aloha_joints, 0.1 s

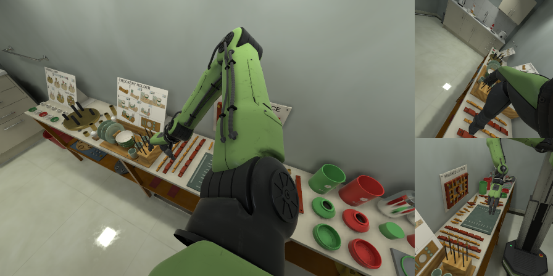R joints -49 113 121 -31 112, 443 -358 313, 8 -1 -100, 100 1 8, 96, tips 15 -12 123, 23 106 124, 6 106 125, -10 41 69. Torso joints 897. Base. Head -65 48. Camera 83 -72 871, 28 -61 -74, -91 -42 0
[-0.848, 1.964, 2.112, -0.544, 1.955, 1.00, 0.015, -0.012, 0.123, 0.023, 0.106, 0.124, 0.006, 0.106, 0.125, -0.010, 0.041, 0.069, 0.897, 0.000, 0.000, 0.000, -1.134, 0.837]

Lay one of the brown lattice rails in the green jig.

[-0.850, 1.963, 2.103, -0.535, 1.953, 1.00, 0.015, -0.007, 0.124, 0.023, 0.098, 0.125, 0.006, 0.101, 0.125, -0.010, 0.040, 0.066, 0.897, 0.000, 0.000, 0.000, -1.131, 0.838]
